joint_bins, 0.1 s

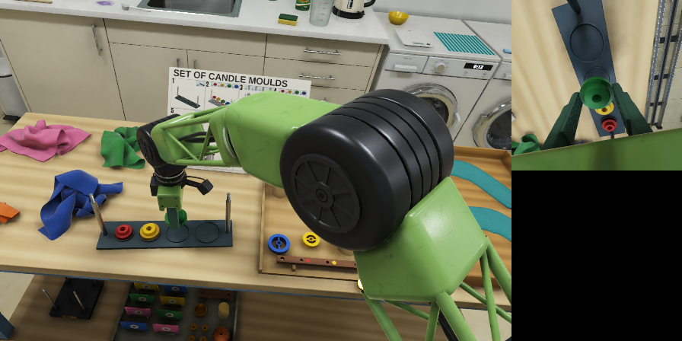R joints -13 50 76 0 55 127, 996 208 74, 0 0 -100, -91 42 0, 52. Torso joints 570. Base. Camera 445 346 760, 61 -40 -68, -48 -87 8

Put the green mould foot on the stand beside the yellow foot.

128 129 129 128 126 128 103 128 128 128 128
